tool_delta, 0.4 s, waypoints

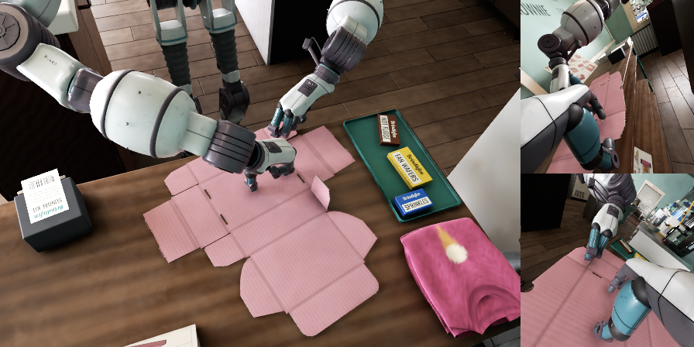R 61 813 520, 1 100 0, 86 -1 51, 46, tips 22 12 153, 21 102 155, 8 54 91. L 105 824 671, -15 98 -16, 65 22 72, 27, tips 24 -25 134, 25 -89 135, 9 -54 93. Base. Camera 835, 4 84 55, 100 -4 0

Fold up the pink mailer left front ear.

R501498517501500500501t499501500i500502500m500500499 L502479472521500500496t500496497i500499500m500500500 B500500500
